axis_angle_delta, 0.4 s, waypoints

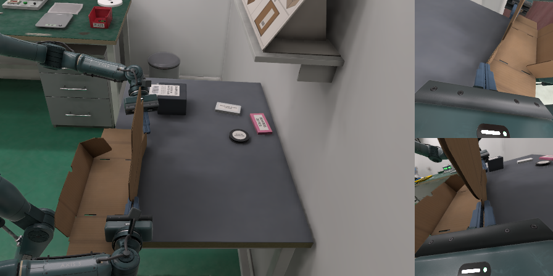R 531 -88 869, -2 99 -15, 100 2 0, 5. L 544 217 878, 24 -82 -53, -96 -28 0, 0. Base. Camera 637 -713 1605, 9 77 -63, 100 -6 8

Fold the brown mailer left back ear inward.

right position: -0.1 0.0 -0.9; rotation: -0.99 0.14 -0.03 1.0; gripper: 0.5
left position: -4.0 -4.6 -1.1; rotation: -0.96 -0.24 -0.18 9.9; gripper: 0.2
base: 0.0 0.0 0.0
